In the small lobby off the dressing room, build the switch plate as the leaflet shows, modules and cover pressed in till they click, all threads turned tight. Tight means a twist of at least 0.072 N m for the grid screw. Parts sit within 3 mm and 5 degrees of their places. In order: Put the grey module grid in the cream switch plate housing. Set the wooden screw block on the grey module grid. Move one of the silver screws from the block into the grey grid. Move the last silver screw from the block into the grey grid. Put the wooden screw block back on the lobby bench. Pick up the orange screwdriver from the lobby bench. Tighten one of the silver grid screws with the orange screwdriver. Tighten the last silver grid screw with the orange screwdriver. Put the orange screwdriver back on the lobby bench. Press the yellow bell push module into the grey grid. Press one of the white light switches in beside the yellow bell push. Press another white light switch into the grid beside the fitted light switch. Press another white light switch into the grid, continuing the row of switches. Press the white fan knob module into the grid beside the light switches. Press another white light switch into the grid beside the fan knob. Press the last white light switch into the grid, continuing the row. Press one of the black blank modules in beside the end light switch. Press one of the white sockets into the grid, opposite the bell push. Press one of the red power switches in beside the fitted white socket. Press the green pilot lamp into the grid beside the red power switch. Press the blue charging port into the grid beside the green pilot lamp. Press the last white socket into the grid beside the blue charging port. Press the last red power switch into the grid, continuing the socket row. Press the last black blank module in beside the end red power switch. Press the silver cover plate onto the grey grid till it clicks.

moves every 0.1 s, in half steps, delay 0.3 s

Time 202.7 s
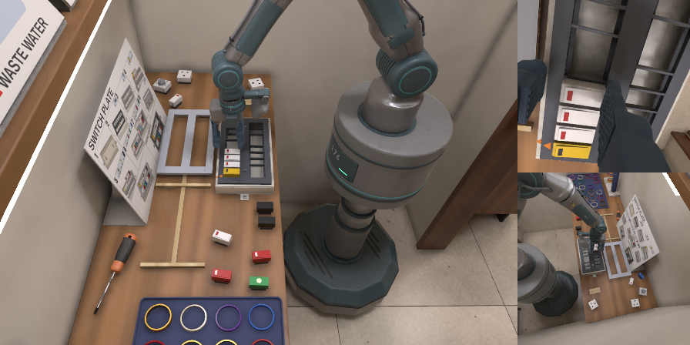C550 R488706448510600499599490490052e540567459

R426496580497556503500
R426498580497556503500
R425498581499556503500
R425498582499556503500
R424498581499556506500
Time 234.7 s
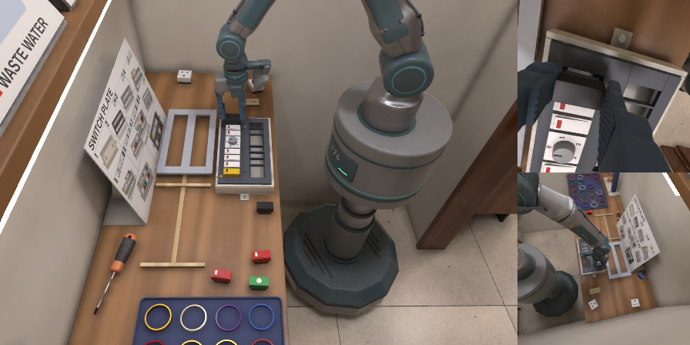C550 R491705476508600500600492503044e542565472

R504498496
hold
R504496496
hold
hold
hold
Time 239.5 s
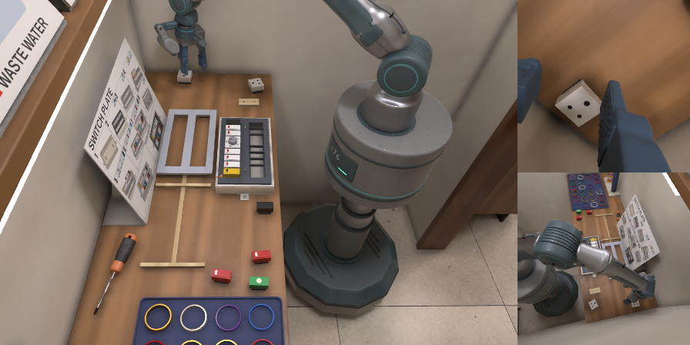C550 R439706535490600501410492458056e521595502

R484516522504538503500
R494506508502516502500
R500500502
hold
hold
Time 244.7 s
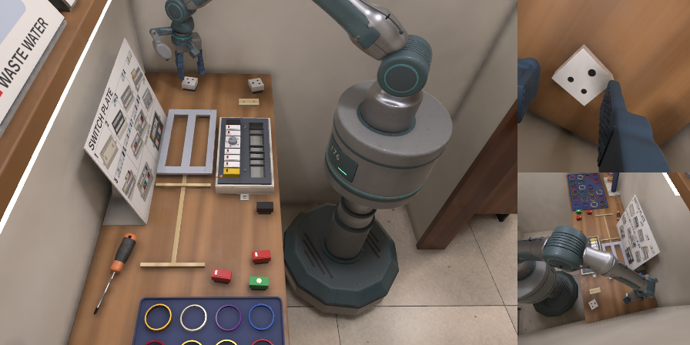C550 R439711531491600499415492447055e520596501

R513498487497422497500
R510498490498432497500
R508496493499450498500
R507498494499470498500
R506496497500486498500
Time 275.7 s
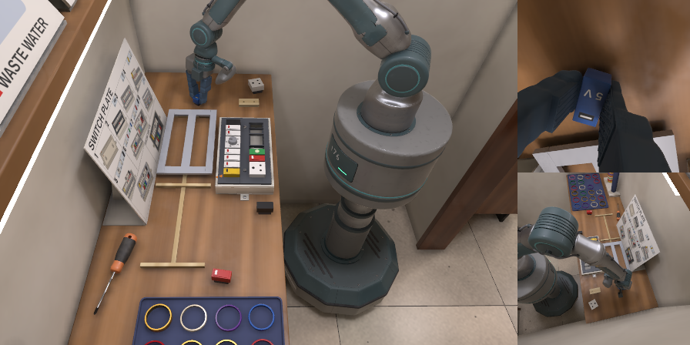C550 R456721512487599496584509447021e525586494

R502500499
hold
hold
R503498501
R503498501500500500514
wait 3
R503496498
R503494498
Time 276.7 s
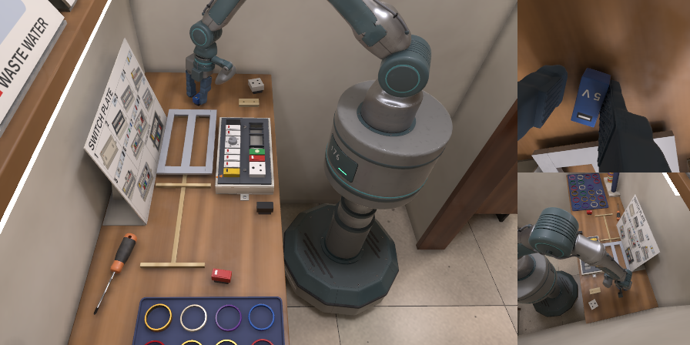C550 R456721512488599496584508447035e524586494

R503490498
R503480498
R503470498
R503466498500506500500
R502468499499516498504
R497472499498544494500
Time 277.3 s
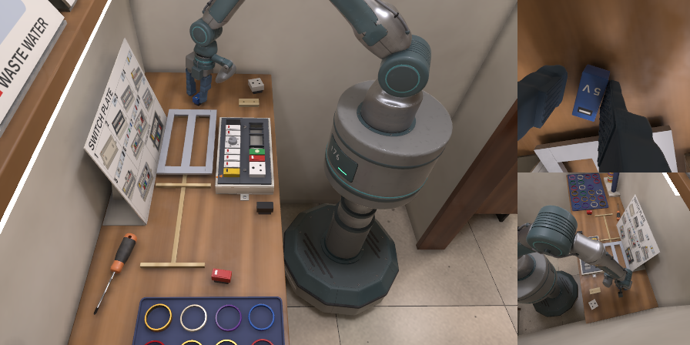C550 R456718512488599496584508447035e526584494

R493476498497574490507
R492482494496590490500
R491488492493596489504
R489492491492598491500
R488496493490598492503
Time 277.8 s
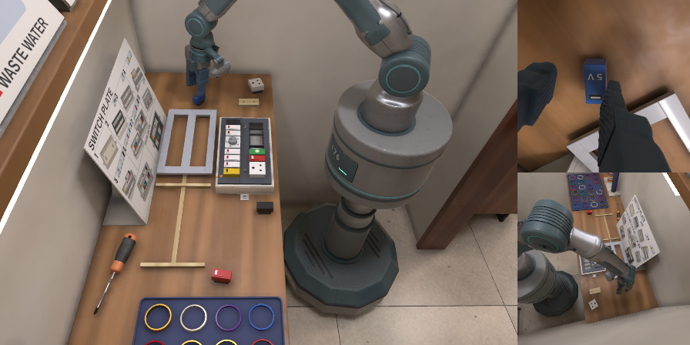C550 R455712511492600499551503414044e527583491

R487496492489592494500
R488496492490582496500
R491496493492562499500
R496496495496540499500
R501498497498518501500
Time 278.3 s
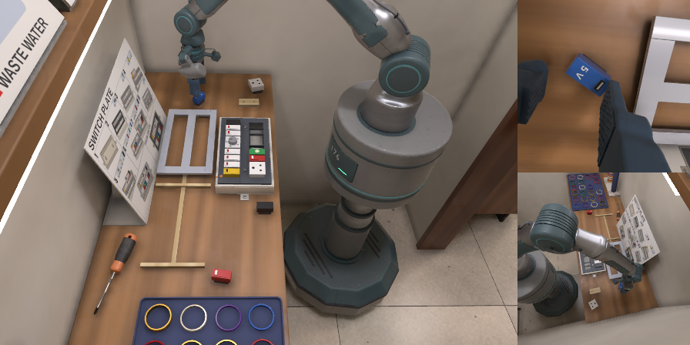C550 R451711509497600494469493405051e524586492

R502498499
hold
hold
R502496499
hold
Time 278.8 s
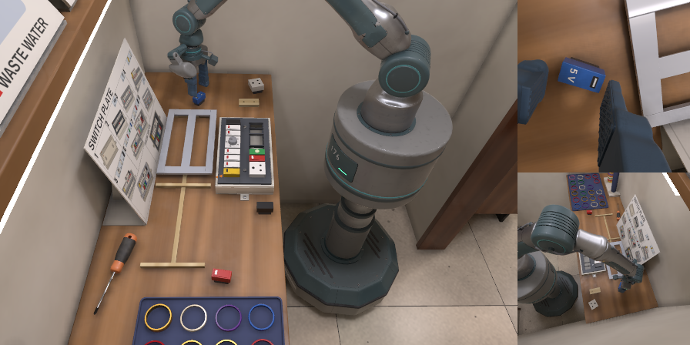C550 R450711509496600492452491412051e524586492

hold
R504494498
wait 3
R499504498500508500500
R497510499499514498500
R499516498
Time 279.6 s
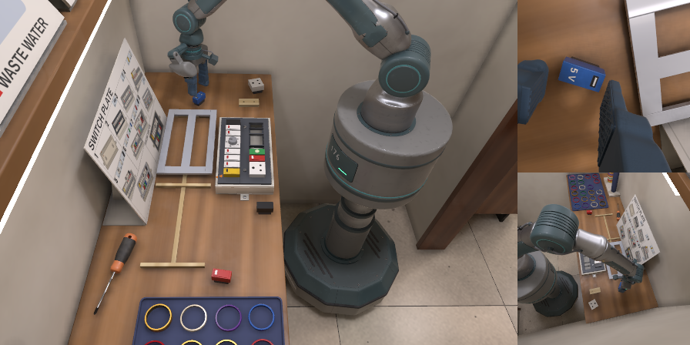C550 R450711509496600492453491412051e524586492

R502520499500504500500
R503520498
R503516501
R503510501
R503506501500500500460
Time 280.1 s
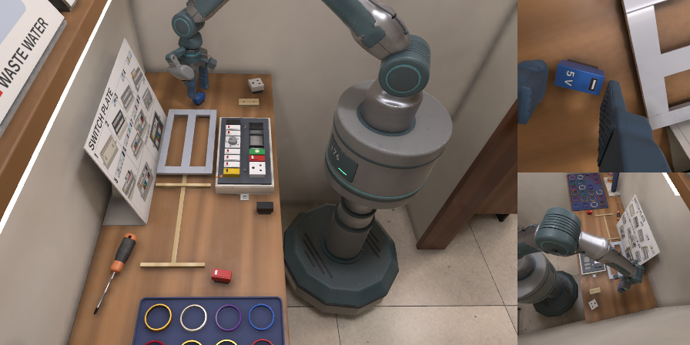C550 R450715509496600492447492416051e522589493

R504502500500500500460
R503498501501500502460
R502496499499500503460
R503494498500500500490
R505484497500502500490
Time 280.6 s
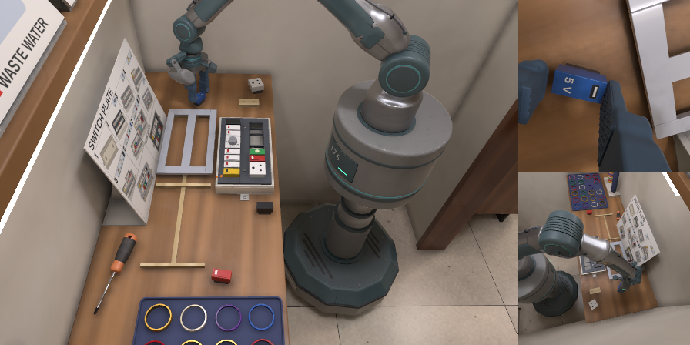C550 R450718509496600492447492416045e521590493

R510470489500506500490
R529446466500518500500
R549428442500530500500
R565424425500538500500
R572436416499542498500
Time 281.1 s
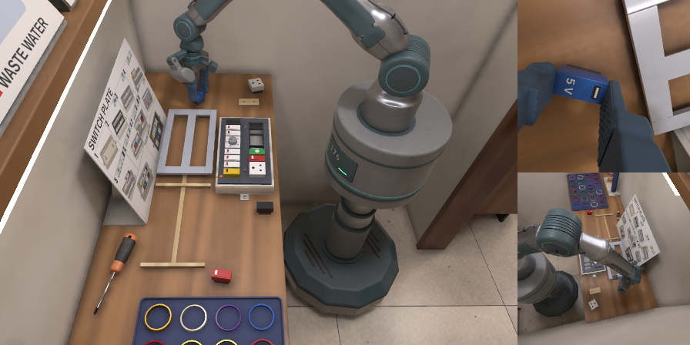C550 R451714508496600492444491418044e524585491

R577456409499544499500
R581474403500544497500
R583486400500544497500
R584494400498544499500
R585502401498544499500
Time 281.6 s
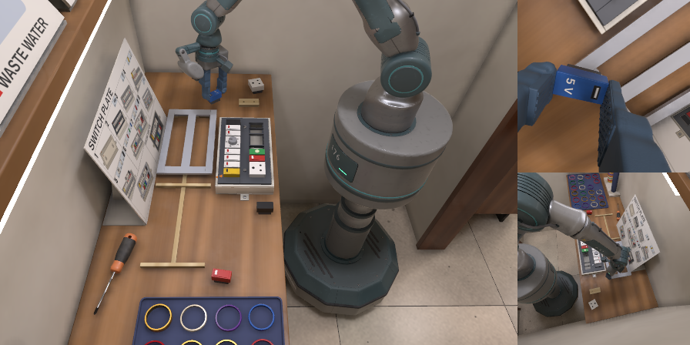C550 R468699487493600495418491443044e541566477

R584508402500542500500
R578518409500540500500
R568528419498538499500
R548530443498528498500
R531524466498518498500
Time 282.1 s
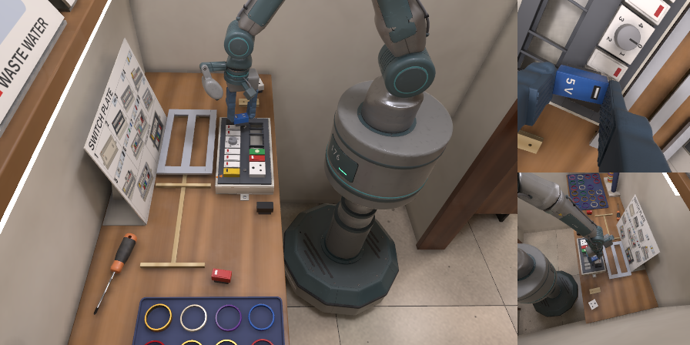C550 R490699461491600499403491479044e553558464

R515514485
hold
hold
hold
hold
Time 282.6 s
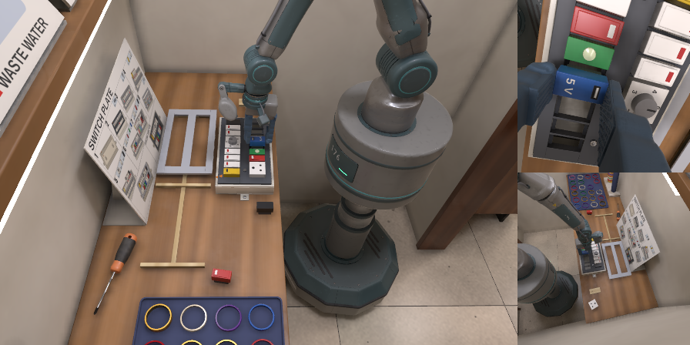C550 R499706451492600499400492498044e552559459

hold
R500498500
hold
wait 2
R502506500500500502500
R502512500500500504500
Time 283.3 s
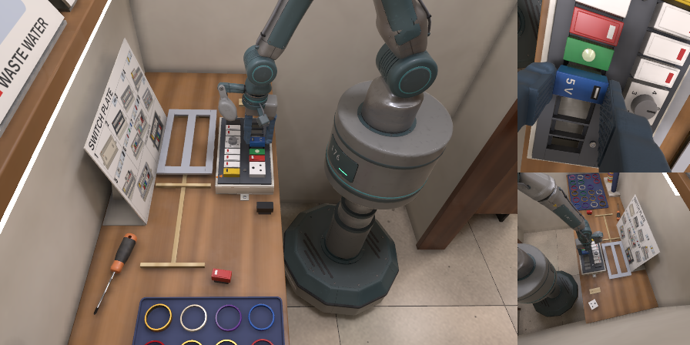C550 R499706451492600499400492498044e552559460

R502518500500500504500
R502520500
R502522500
R502520500
R502518500
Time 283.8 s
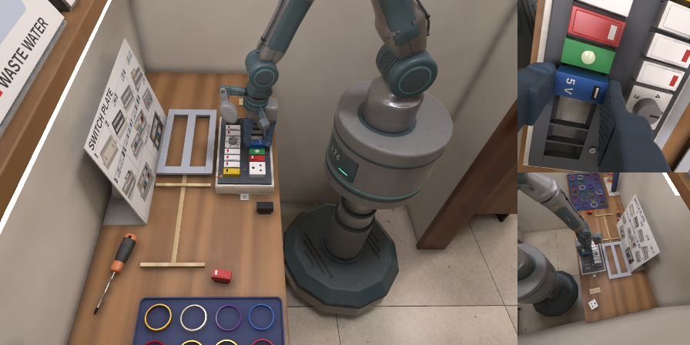C550 R499709451490599499401490498044e549561459

R502520500
hold
R502512500502500504500
hold
hold
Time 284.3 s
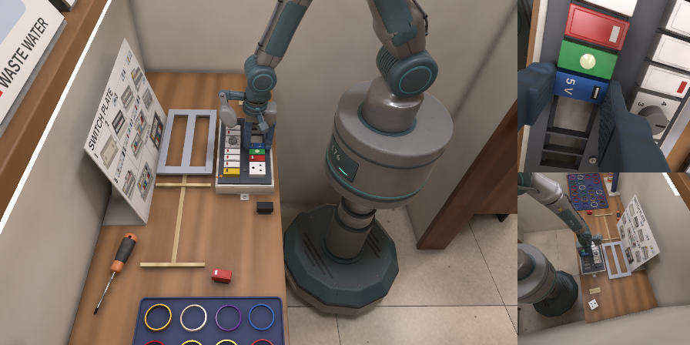C550 R499712451491600499400491498044e546563459

R502506500
R502500500500500504510
R502500500500500502508
hold
hold
R504496500
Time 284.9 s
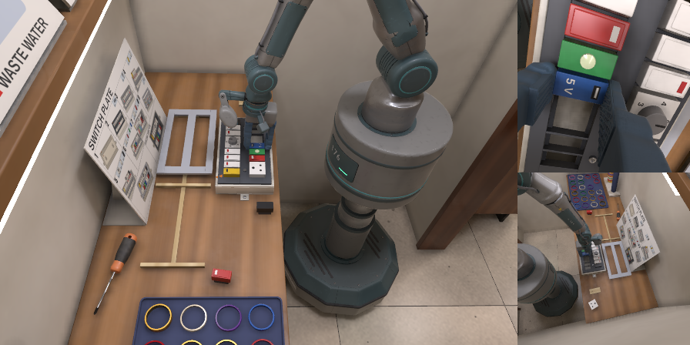C550 R499712451491600499400491498044e546563459

R502494500
R500490500
R500482500
R500474502
R501472514500498502500
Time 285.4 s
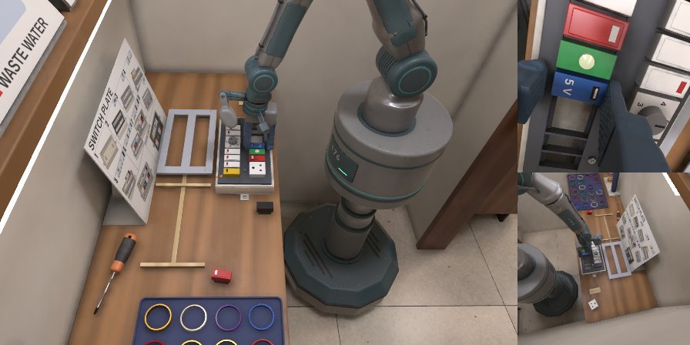C550 R498712451490600499401490498052e547562459

R502476532500496500500
R502480566500494500500
R501484596500490500500
R502488617500488500500
R502494625502486498500
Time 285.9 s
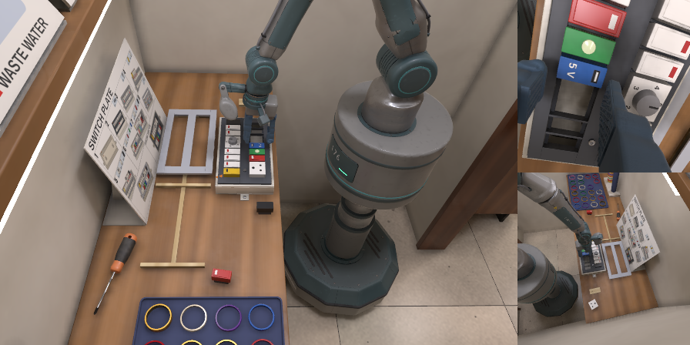C550 R498706455490599499401490496052e552559463

R501498627502486498500
R502500628502488498500
R503500627502488500500
R503498627502486500500
R504502626504486499500
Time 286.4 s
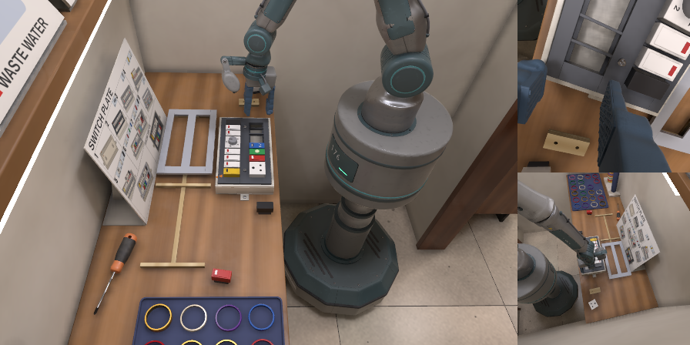C550 R498704486491600497402490484052e552559480

R503506625504488499500
R502518615502488499500
R503526599503488499500
R503528568503492499500
R503520539
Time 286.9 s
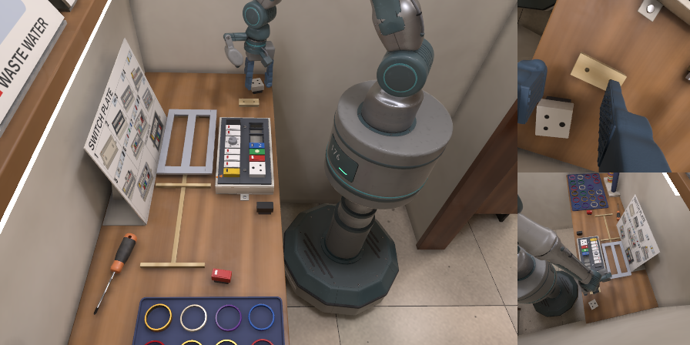C550 R497705519491600496404490473052e551565497

R503510516502498501500
R502502505
hold
hold
hold
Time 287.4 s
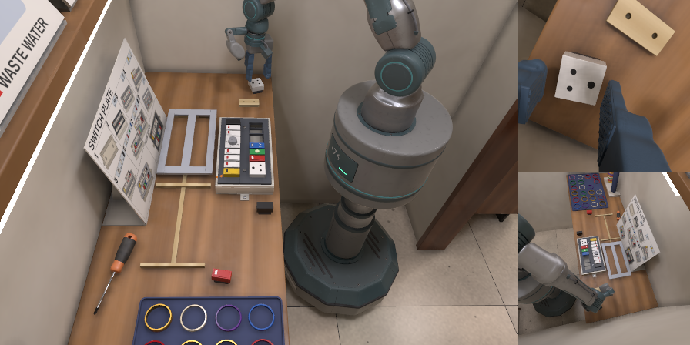C550 R497711532492600496406491468052e548569504

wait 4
R501502498502500501500
R499508497
R499516497
R500520500
R502520501
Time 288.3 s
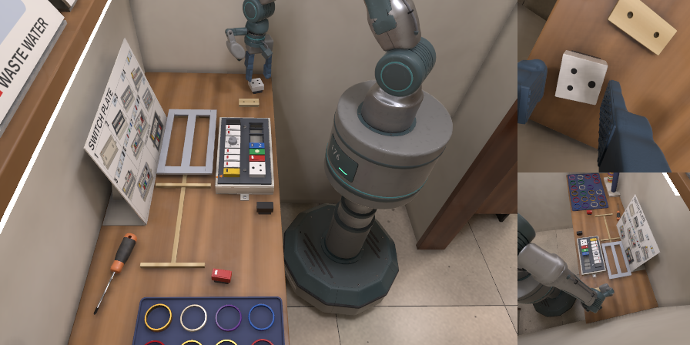C550 R497712532492600497406491467052e548570504

R504516500
R504512500
R504506500502500501460
R504502500500500500460
R503498499500500500460
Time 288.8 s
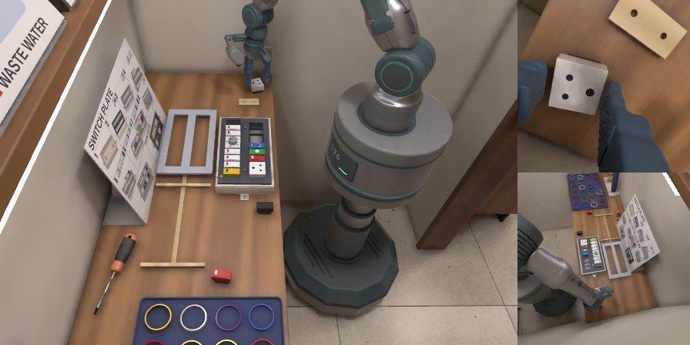C550 R497717533492600497406491468052e545573506

R503498499500500500490
R503496499500500500490
R503486497500500500490
R502474490
R503452465500504500500
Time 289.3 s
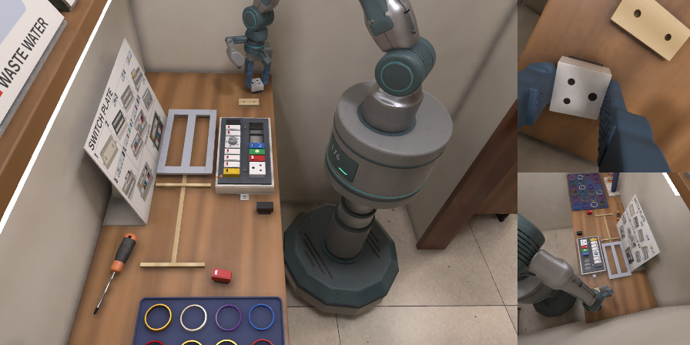C550 R497718533492600498406491468044e545573506

R503436435500510500500
R504436408500514500500
R503448391500514500500
R503468382498514499500
R503484376498514499500
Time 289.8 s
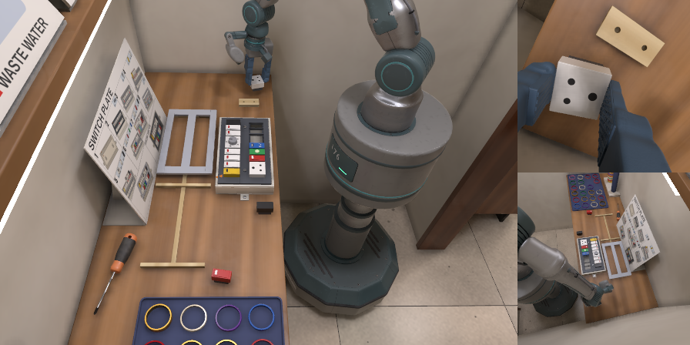C550 R497708523491600499404491472044e551564495

R503494375498514500500
R503496376498512502500
R504498374496514501500
R505500375496514499500
R503506385498512500500
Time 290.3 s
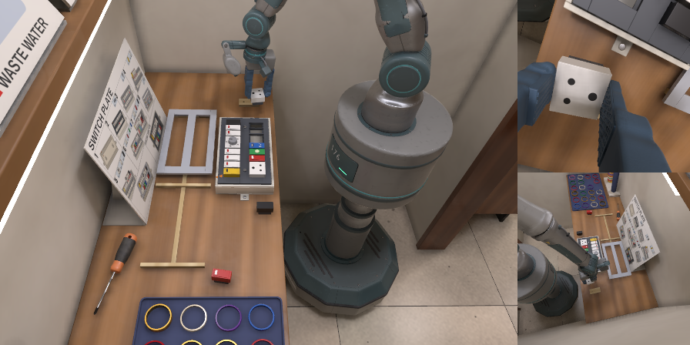C550 R498702492492600500402492485044e554558478

R502512400498510500500
R503516428498508500500
R503514456498506500500
R501508482
R500502494
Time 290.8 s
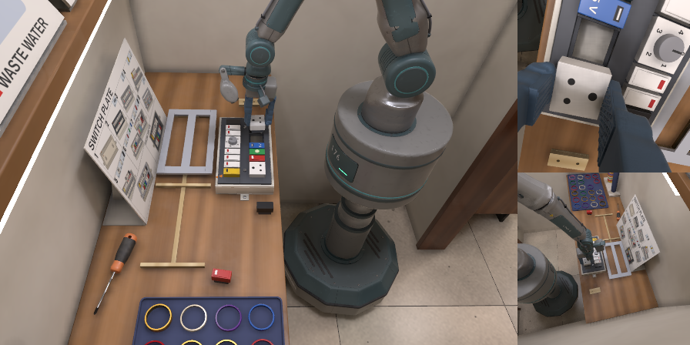C550 R499704463492600501400492495044e553558465

hold
R502498500
hold
hold
hold
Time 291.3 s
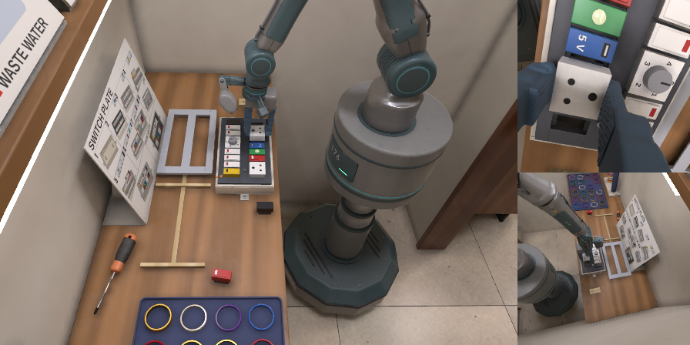C550 R499706459492600500400492497044e551559464

R502498502
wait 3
R502504498
R502512498500502502500
R502518498
R502520500
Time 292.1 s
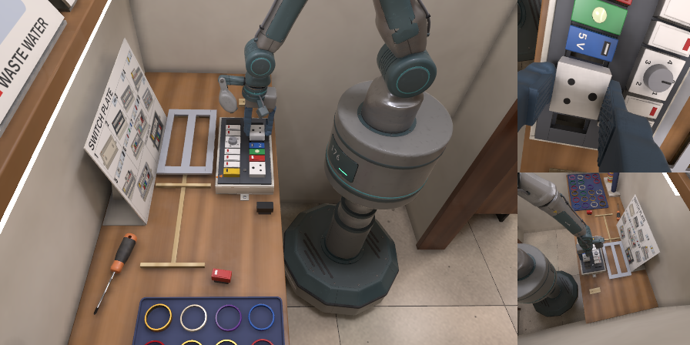C550 R499706459492600500400492497044e551559464

R502520500
R502518500
R504514500
R502512500
R502512500
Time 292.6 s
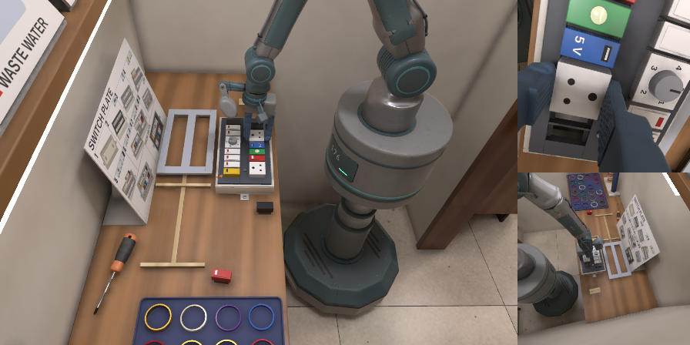C550 R498712459491600500400491498044e546562463

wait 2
R502506500
R502500500500500500510
R502498500500500500508
hold
R504498500
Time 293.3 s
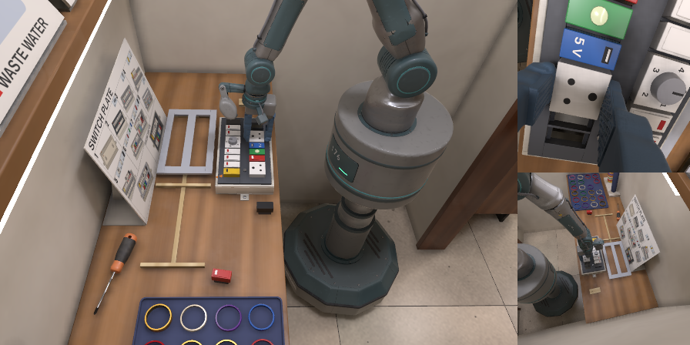C550 R498712459492600500400492498044e546563463

R504496500
R502494500
R500492500
R500482500
R500472498
R499468488
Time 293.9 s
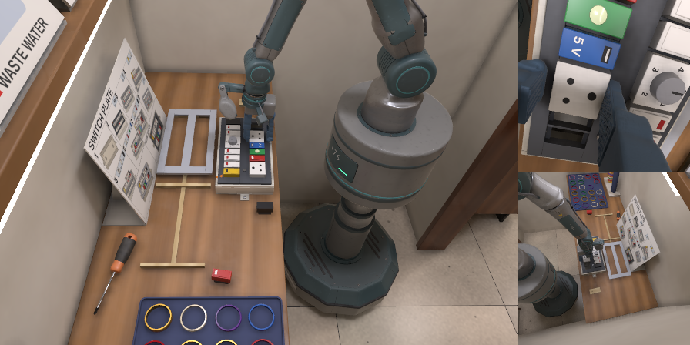C550 R498711459492600500400492498052e546562463

R497472472500502500500
R491480438500504500500
R484486403500504500500
R480492381500504500500
R479496375500504500500
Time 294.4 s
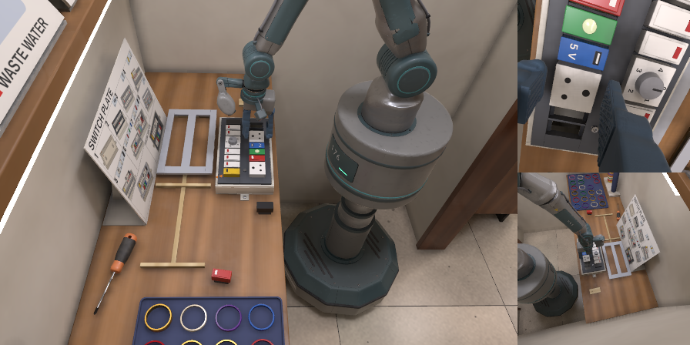C550 R497705453492600500400492500052e551560460

R478498374498504502500
R479498374498504502500
R478498374498506500500
R477498372
R477500372498504500500
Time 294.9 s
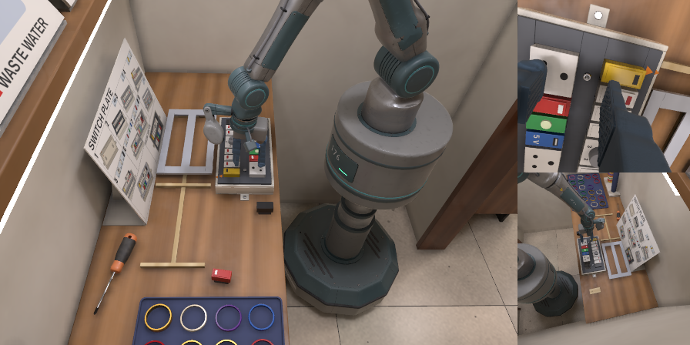C550 R491704421491600501400491504052e549564444

R478498375498504500500
R477498375498506502500
R476498375498506502500
R477502375498504500500
R478506377496504500500
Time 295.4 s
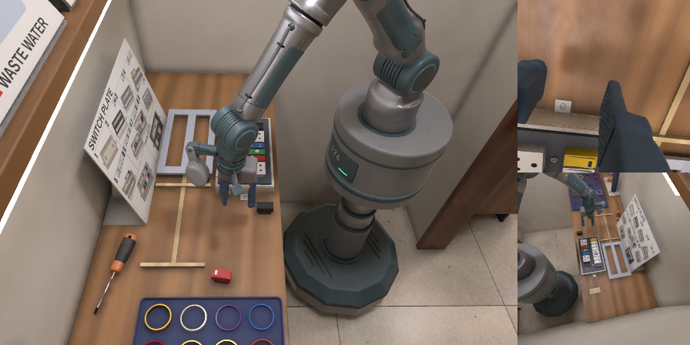C550 R485704388491600502401491509052e545573427

R479516387496504500500
R482526403498504502500
R486526433498504502500
R492520463
R497510486
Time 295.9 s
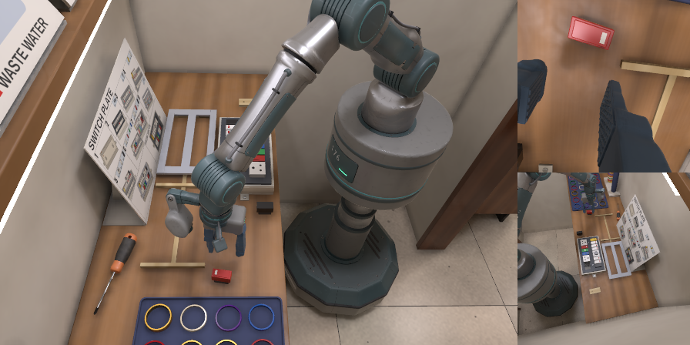C550 R480708357492600502401491513052e541588410

hold
R500498502
hold
hold
hold
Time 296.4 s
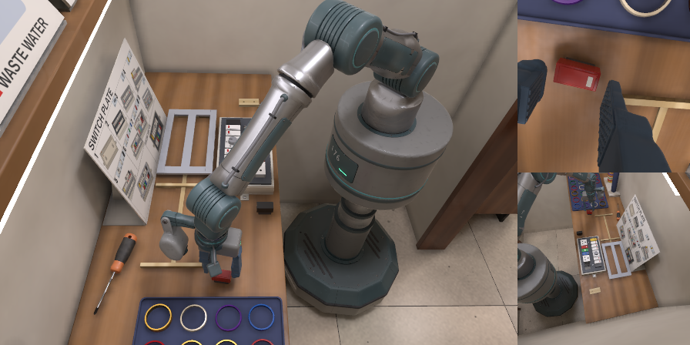C550 R478711351491600501401491514052e540593407

R500496504
hold
R500496504
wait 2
R502504504
R504510504
R504518502
R502520502
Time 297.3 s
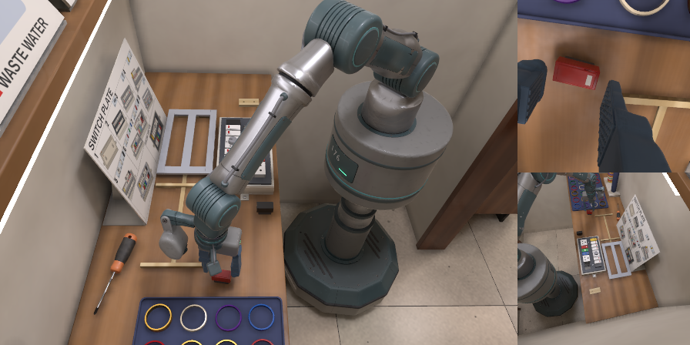C550 R478711352491600501401491514052e540593407

R502520502
R502516504
R502512504
R502506502500500500460
R502500502500500500460
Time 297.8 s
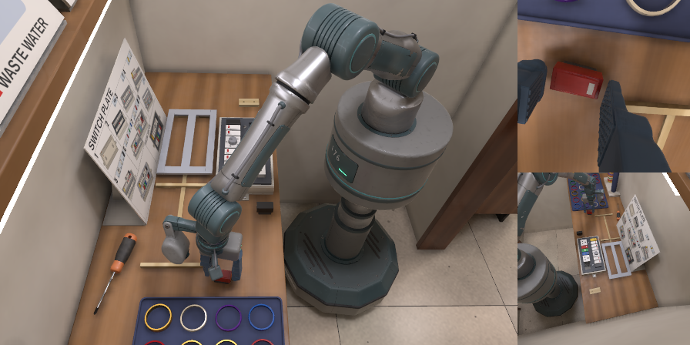C550 R479717352491600501401491514052e538596406

R502498502500500500460
R502498504500500500460
R500494504500500500490
R501484506500498500490
R501470514500498500490
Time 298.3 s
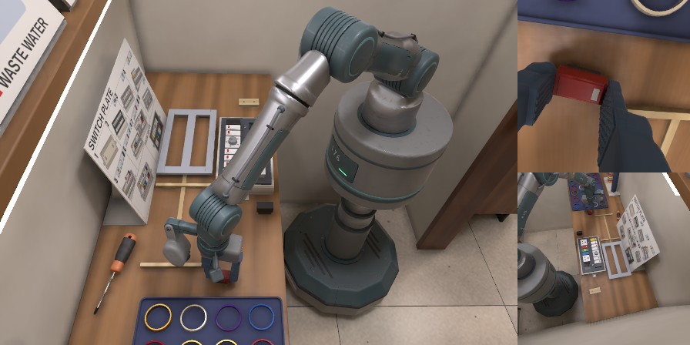C550 R479718352491600502401491514044e538596405

R508446543
R516428577500498498500
R518422603500496498500
R519432615500496498500
R522454625502496500500
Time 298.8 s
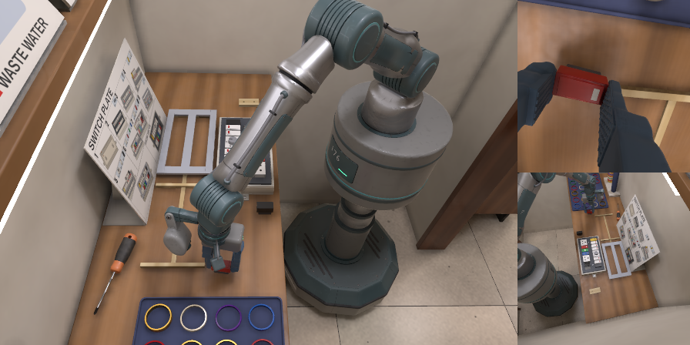C550 R480708360491600501401491512044e541586412

R524472631502496500500
R525488635502496498500
R524494635502496498500
R523498637502494498500
R524498637
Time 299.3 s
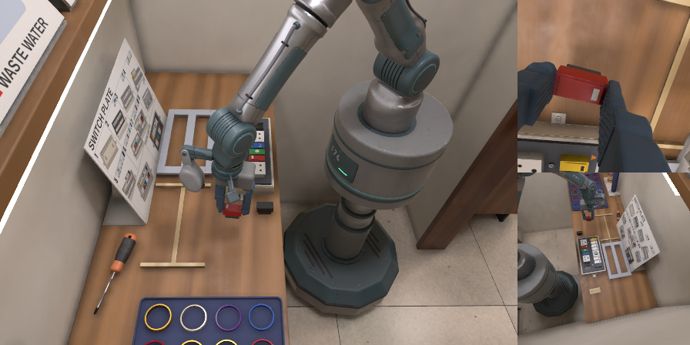C550 R486698392491600500401491508044e548568432

R524498635502496500500
R525498635502496500500
R524498636502496500500
R523498636502496500500
R524498634502496500500
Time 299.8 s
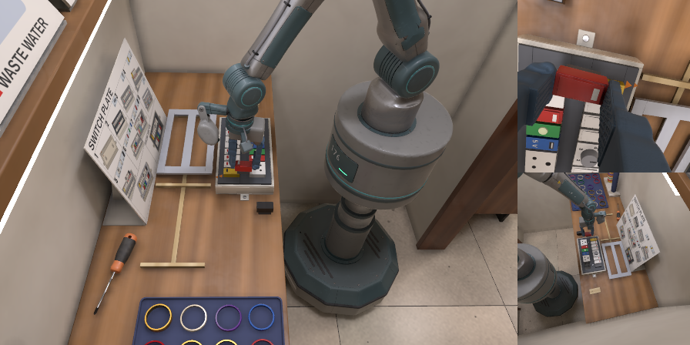C550 R491698427492600500400492504044e553560449

R525502632502496498500
R522512622502496498500
R519526606504496500500
R514534568504496500500
R509532530
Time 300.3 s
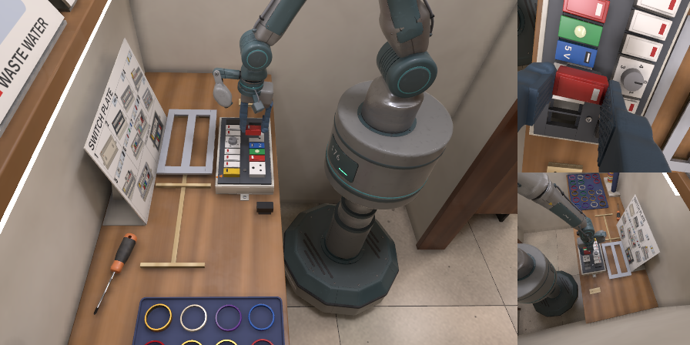C550 R497699461492600499400492500044e556557465

R502520508
hold
hold
hold
hold
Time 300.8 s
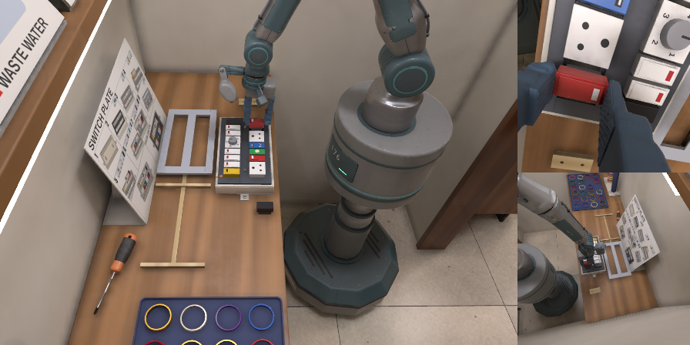C550 R498706470492600501400492498044e551559469

R502498498
R504498496
R504498496
hold
hold
R502504498498500502500
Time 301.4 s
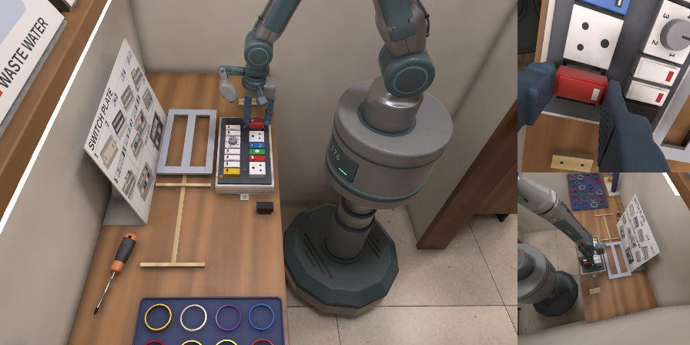C550 R498705470492600501400492498044e551559469

R500512498496500506500
R502518500
R502522500
R504522498
R502520498
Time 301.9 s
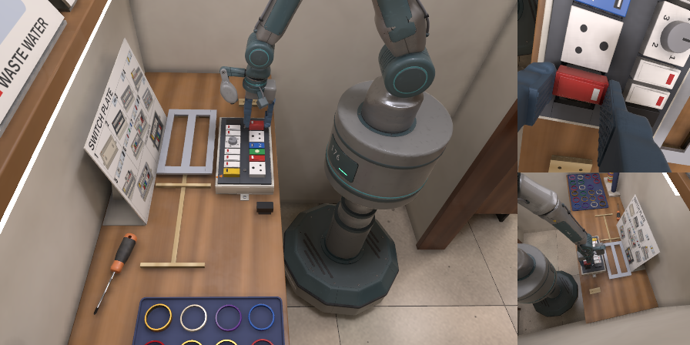C550 R498708470490599499401490498044e550560470

R504520498
R502520498
R502514498
hold
hold
